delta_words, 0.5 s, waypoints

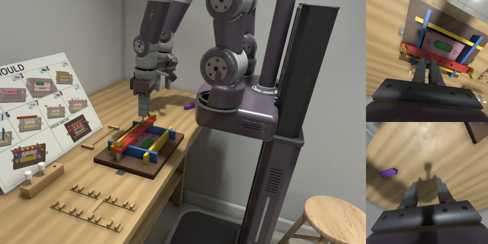R -55 375 1122, 1 100 0, -76 0 -65, 47. L -99 377 849, -1 100 0, -14 0 -99, 14. Base. Camera 494, 4 43 90, 100 -9 0

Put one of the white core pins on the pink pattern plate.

R right 0 L down 38 close 14 B500500500
